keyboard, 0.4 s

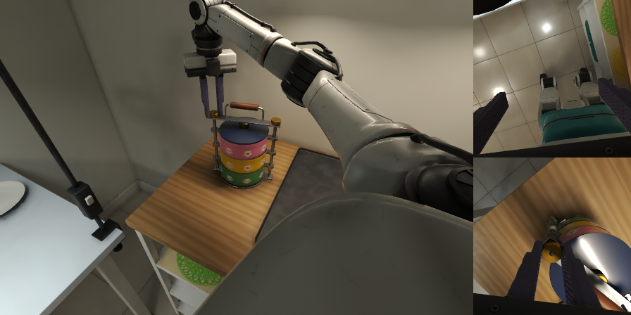R -68 323 610, 0 100 0, 95 0 31, 27. L -250 83 20, 0 100 0, 61 0 79, 128. Base. Head -53 39. Camera 552, 0 63 77, 100 0 0

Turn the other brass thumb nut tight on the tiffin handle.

R> e44 x27
